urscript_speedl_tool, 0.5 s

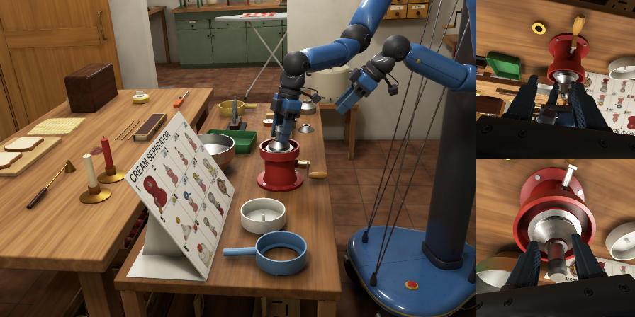R 100 508 1239, -23 97 -9, 37 0 -93, 46. L 289 429 1257, -64 76 10, -15 0 -99, 49. Base. Camera 664, -2 42 91, 100 6 0

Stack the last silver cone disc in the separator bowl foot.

speedl(in_tool([0.000, 0.001, -0.060, 0.00, 0.00, 0.00]), a=5) # right
rq_move(130) # right
speedl(in_tool([0.000, 0.000, 0.000, 0.00, 0.00, 0.00]), a=5) # left
rq_move(122) # left
set_base([0.000, 0.000, 0.000])
